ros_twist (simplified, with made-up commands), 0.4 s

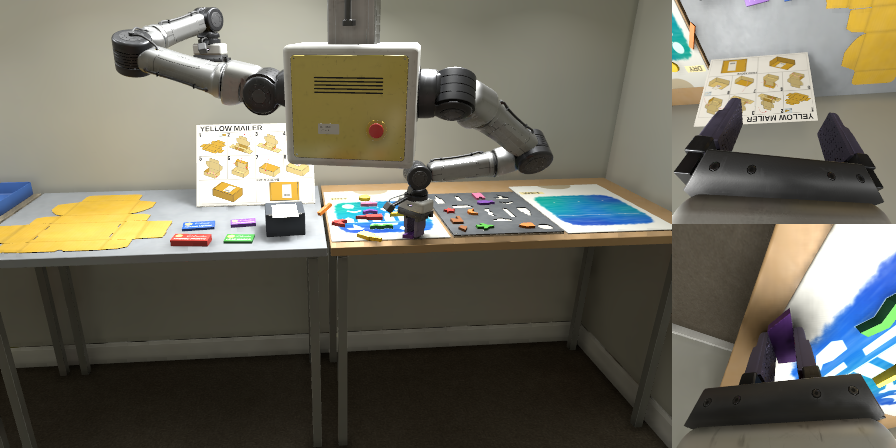R 209 -155 24, 0 0 -100, 60 80 0, 25. L 366 515 446, 0 0 -100, 0 100 0, 94. Base. Camera -1267 -189 613, 92 17 -36, 18 -98 -1

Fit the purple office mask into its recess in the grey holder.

right_twist: {linear: {x: 0.020, y: -0.011, z: 0.079}, angular: {x: 0.00, y: 0.00, z: 0.23}}
right_gripper: {position: 0.019}
left_twist: {linear: {x: 0.000, y: 0.000, z: 0.000}, angular: {x: 0.00, y: 0.00, z: 0.00}}
left_gripper: {position: 0.094}
cmd_vel: {linear: {x: 0.000, y: 0.000}, angular: {z: 0.000}}
